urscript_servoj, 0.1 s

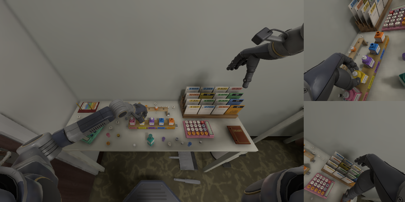R joints 68 92 -50 96 80 -96 24, 484 -343 434, 0 0 -100, 100 0 0, 96, tips 15 -12 123, 21 106 124, 4 106 125, -13 107 122, -28 104 102. L joints 44 55 -92 97 43 -56 22, 499 64 104, 1 -2 -100, -82 58 -2, 19, tips 15 -29 125, 24 -63 126, 6 -64 125, -10 -43 56, -22 -42 51. Torso joints 635. Base. Head 0 48. Camera 112 -1 695, 67 0 -74, 0 -100 0
servoj([1.1901, 1.6098, -0.8732, 1.6695, 1.3881, -1.6786, 0.4137]) # right
rq_move(0) # right
set_thumb([0.015, -0.012, 0.123]) # right
set_index([0.021, 0.106, 0.124]) # right
set_middle([0.004, 0.106, 0.125]) # right
set_ring([-0.013, 0.107, 0.122]) # right
set_little([-0.028, 0.104, 0.102]) # right
servoj([0.7634, 0.9654, -1.6039, 1.6944, 0.7446, -0.9827, 0.3771]) # left
rq_move(203) # left
set_thumb([0.015, -0.029, 0.125]) # left
set_index([0.024, -0.063, 0.126]) # left
set_middle([0.006, -0.064, 0.125]) # left
set_ring([-0.010, -0.043, 0.056]) # left
set_little([-0.022, -0.042, 0.051]) # left
set_torso([0.635])
set_base([0.000, 0.000, 0.0000])
set_head([0.0007, 0.8371])

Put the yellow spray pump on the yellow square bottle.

servoj([0.7633, 0.9695, -1.6101, 1.6828, 0.7632, -0.9689, 0.3464]) # left
rq_move(245) # left
set_thumb([0.016, -0.036, 0.123]) # left
set_index([0.023, -0.059, 0.124]) # left
set_middle([0.006, -0.061, 0.124]) # left
set_ring([-0.011, -0.042, 0.056]) # left
set_little([-0.021, -0.041, 0.052]) # left
set_base([0.000, 0.000, -0.0001])
set_head([-0.0010, 0.8373])
